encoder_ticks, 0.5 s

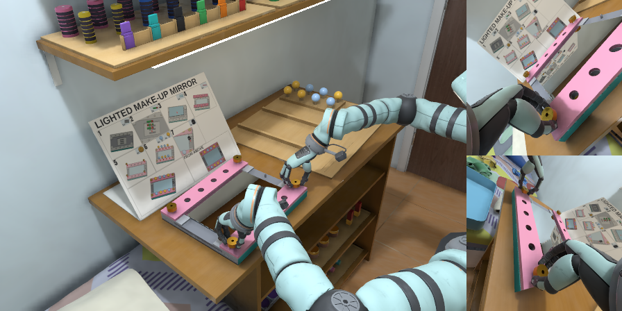R joints 100 39 -62 92 89 -80 56, 606 42 51, 0 0 -100, 74 68 0, 20, tips 13 24 104, 18 56 105, 3 57 105. L joints 88 89 -64 106 93 -68 60, 617 324 51, -1 0 -100, -100 8 1, 21, tips 13 -23 104, 18 -58 105, 3 -56 105. Torso joints 97. Base. Camera 181 837 754, 53 -64 -56, -79 -61 -5
3183,2489,1345,3095,3065,1140,2686,20,13,24,104,18,56,105,3,57,105,3049,3062,1317,3256,3106,1276,2732,21,13,-23,104,18,-58,105,3,-56,105,97,0,0,2048

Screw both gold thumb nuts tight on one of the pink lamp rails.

3326,2398,1185,3057,3105,815,3475,6,14,37,100,18,48,102,4,51,103,2975,2992,1428,3019,3594,1208,1836,6,14,-37,100,17,-48,103,3,-52,104,97,0,0,2048
